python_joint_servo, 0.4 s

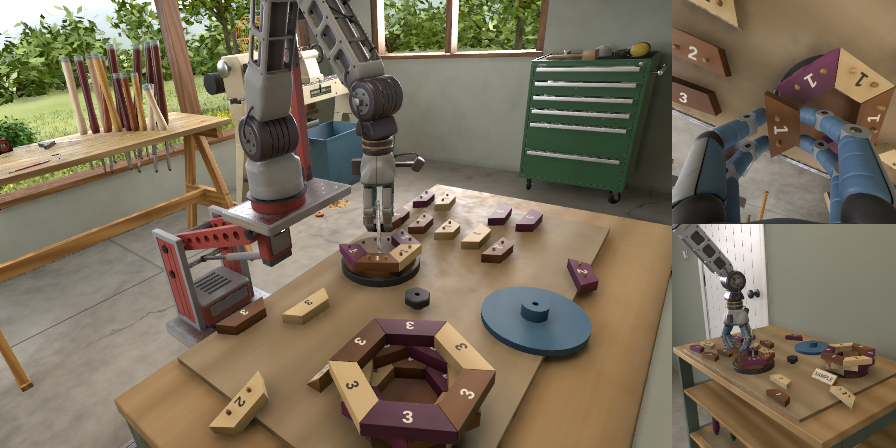R joints 11 16 125 -1 39 49, 706 -80 88, 0 -1 -100, 51 -86 0, 32, tips 18 -24 146, 18 23 145, -18 24 146, -18 -24 146. Torso joints 382. Base. Camera 1175 -736 472, -61 67 -43, 76 64 -8
arm.servo_j([0.186, 0.282, 2.188, -0.011, 0.674, 0.864])
arm.gripper.move(0.032)
arm.move_thumb(0.018, -0.024, 0.146)
arm.move_index(0.018, 0.023, 0.145)
arm.move_middle(-0.018, 0.024, 0.146)
arm.move_ring(-0.018, -0.024, 0.146)
torso.move(0.382)
base.move(0.000, 0.000, 0.000)

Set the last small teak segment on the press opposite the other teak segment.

arm.servo_j([0.194, 0.304, 2.187, -0.021, 0.646, 0.872])
arm.gripper.move(0.017)
arm.move_thumb(0.018, -0.018, 0.144)
arm.move_index(0.018, 0.013, 0.143)
arm.move_middle(-0.018, 0.012, 0.142)
arm.move_ring(-0.018, -0.012, 0.142)
